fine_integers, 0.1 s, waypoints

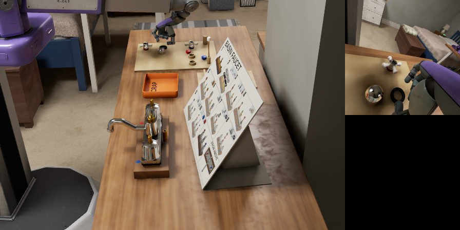R 555 376 30, -9 -15 -98, -87 49 0, 23, tips 16 19 106, 16 78 105, 6 36 87, -8 32 78, -18 32 71. Camera 832 -1480 824, -11 84 -53, 99 11 -4
55547,37639,2953,15119,-25738,1295,2306,1592,1899,10578,1650,7767,10522,615,3642,8661,-825,3182,7841,-1827,3203,7066

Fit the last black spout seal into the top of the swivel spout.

55516,37669,2810,14906,-25893,1284,2306,1598,1874,10555,1647,7766,10523,615,3670,8634,-827,3183,7808,-1814,3221,7125
